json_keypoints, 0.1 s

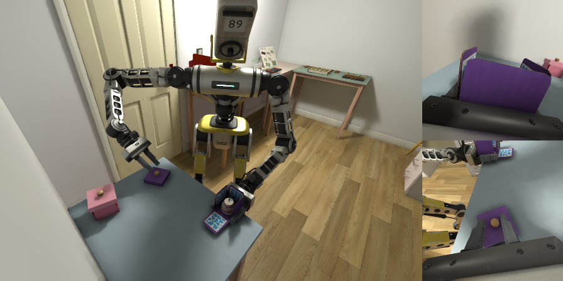R 353 -262 64, 21 72 -66, 96 -28 0, 32. L 501 39 22, 83 -56 0, -56 -83 0, 76. Base. Camera 919 32 590, -83 -9 -55, -12 99 3
{"right": {"points": [327.5, -349.2, 143.2, 327.7, -255.2, 64.3, 377.6, -269.6, 64.3]}, "left": {"points": [402.2, 106.9, 22.0, 474.3, -0.3, 22.2, 528.2, 78.6, 22.2]}, "base": [0.0, 0.0, 0.000]}

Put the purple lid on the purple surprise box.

{"right": {"points": [331.6, -340.8, 127.4, 333.7, -247.5, 48.3, 379.7, -260.7, 48.3]}, "left": {"points": [402.1, 106.7, 21.8, 474.6, 0.1, 22.2, 527.8, 78.1, 22.2]}, "base": [-0.1, 0.0, 0.000]}
